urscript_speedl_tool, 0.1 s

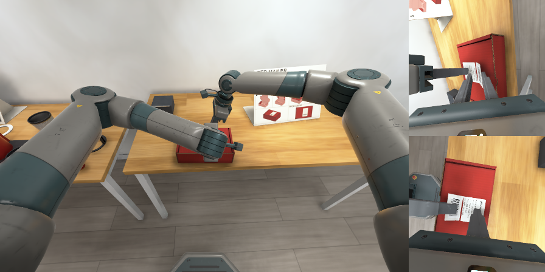R 29 520 527, -26 97 0, -1 0 100, 0. L 22 504 449, 0 73 68, 0 68 -73, 28. Base. Head 0 46. Camera 612, 0 72 69, 100 0 0

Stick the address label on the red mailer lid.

speedl(in_tool([0.000, 0.000, 0.000, 0.00, 0.00, 0.00]), a=5) # right
rq_move(251) # right
speedl(in_tool([-0.003, -0.002, -0.043, 0.00, 0.00, 0.00]), a=5) # left
rq_move(199) # left
set_base([0.000, 0.000, 0.00])
set_head([0.00, 0.00])
